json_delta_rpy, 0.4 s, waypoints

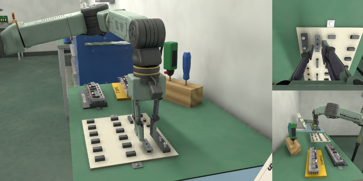R 661 -318 818, -1 1 -100, -100 -4 1, 24. Base. Camera 499 -941 1130, 20 93 -30, 98 -22 -1

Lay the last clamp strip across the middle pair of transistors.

{"arm": {"position": {"x": 0.9, "y": 0.0, "z": -27.3}, "rotation": {"roll": -0.4, "pitch": -0.3, "yaw": 0.0}}, "base": {"forward": 0.1, "left": 0.0, "turn_left": 0.0}}
